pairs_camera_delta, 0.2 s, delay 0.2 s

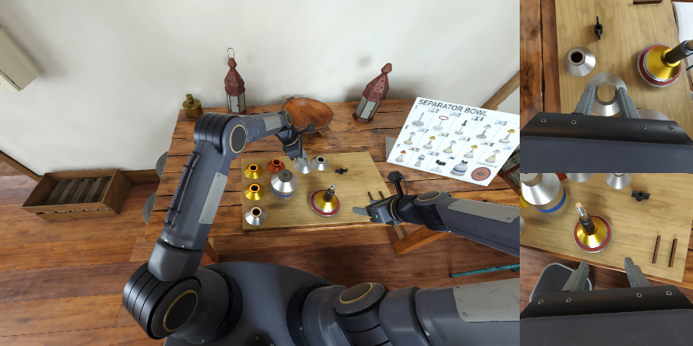R 347 111 652, -19 13 97, 93 -30 22, 60. L 188 -56 833, 54 55 64, -12 80 -59, 38. Base. Camera 754, 0 -59 -81

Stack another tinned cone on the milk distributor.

R: position x=+0 y=+0 z=+0 | L: position x=+35 y=+8 z=-99 rotation rx=-0.3 ry=+0.1 rz=+0.1 grip=-11 | base forward=+0 left=+0 turn_left=+0.0
